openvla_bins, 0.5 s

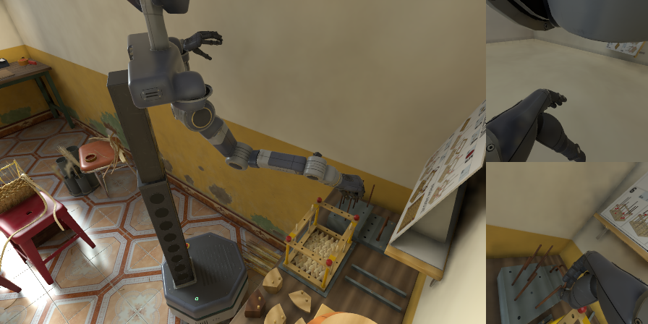R 415 128 1060, 32 71 62, 95 -28 -16, 9, tips 14 30 125, 16 58 125, 4 50 122, -10 40 66, -21 39 59. L -132 -517 1287, 87 16 46, -49 32 81, 96, tips 15 12 123, 21 -106 124, 4 -106 125, -13 -107 122, -28 -104 102. Base. Camera 980, -5 -79 -62

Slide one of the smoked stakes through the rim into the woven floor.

126 139 138 128 128 128 23 128 128 128 128 128 128 128 128 128 128 128 128 128 128 128 128 128 128 128 128 128 255 128 128 128 128 128 128 128 128 128 128 128 128 128 128 128 128 128 128
